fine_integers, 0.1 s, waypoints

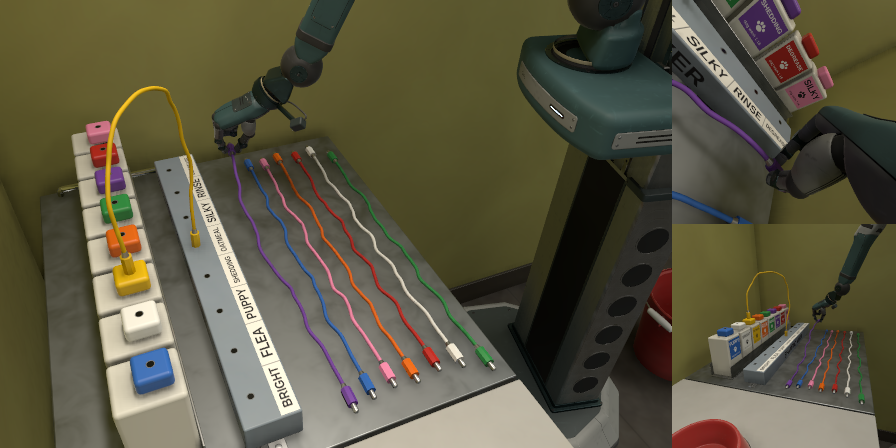R 674 -169 89, 15 -30 -94, 99 7 14, 2, tips 14 34 124, 16 58 126, 7 44 64. Base. Camera 636 862 726, -13 -76 -64, -99 16 1
67351,-16908,8909,19462,20372,-1605,221,1405,3422,12436,1567,5849,12572,672,4437,6383,0,0,0

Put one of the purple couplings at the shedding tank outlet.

67596,-12810,12469,21894,18651,1824,0,1554,4776,11990,1757,4521,12092,671,4521,6325,-2,0,1
